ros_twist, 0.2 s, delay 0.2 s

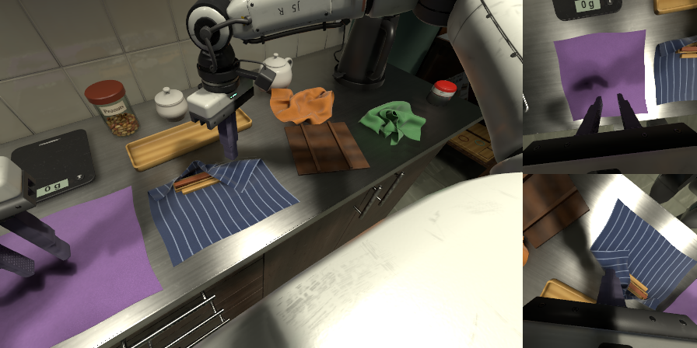R 493 -184 971, 0 0 -100, -42 91 0, 0. L 415 164 1001, 0 0 -100, 0 -100 0, 36. Base. Head -32 50. Camera 135 -41 1348, 54 -34 -77, -53 -85 0

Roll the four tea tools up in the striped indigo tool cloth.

right_twist: {linear: {x: -0.027, y: 0.002, z: -0.004}, angular: {x: 0.00, y: 0.00, z: -0.06}}
right_gripper: {position: 0.000}
left_twist: {linear: {x: -0.043, y: -0.098, z: -0.028}, angular: {x: 0.00, y: 0.00, z: 0.00}}
left_gripper: {position: 0.036}
cmd_vel: {linear: {x: 0.000, y: 0.000}, angular: {z: 0.00}}
head: {pan: 0.00, tilt: 0.00}
